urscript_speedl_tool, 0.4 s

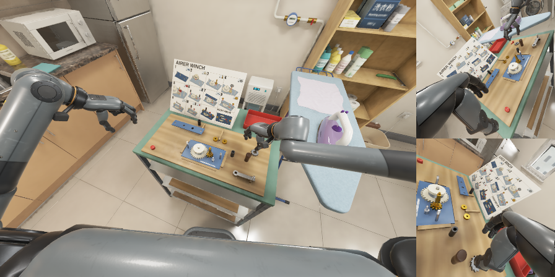R 198 503 366, -1 100 0, -38 -1 93, 51, tips 16 13 123, 27 80 125, 6 80 124, -13 40 66. L -320 379 361, 0 100 0, -76 0 -65, 62, tips 17 -7 124, 27 -86 125, 6 -86 125, -13 -40 67. Camera 613, 0 79 61, 100 0 0

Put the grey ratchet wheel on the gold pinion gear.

speedl(in_tool([-0.068, -0.025, 0.050, 0.01, -0.01, -0.14]), a=5) # right
rq_move(118) # right
set_thumb([0.000, 0.000, 0.000]) # right
set_index([0.000, 0.000, 0.000]) # right
set_middle([0.000, 0.000, 0.000]) # right
set_ring([0.000, 0.000, 0.000]) # right
speedl(in_tool([0.000, 0.000, 0.000, 0.00, 0.00, 0.00]), a=5) # left
rq_move(88) # left
set_thumb([0.000, 0.000, 0.000]) # left
set_index([0.000, 0.000, 0.000]) # left
set_middle([0.000, 0.000, 0.000]) # left
set_ring([0.000, 0.000, 0.000]) # left
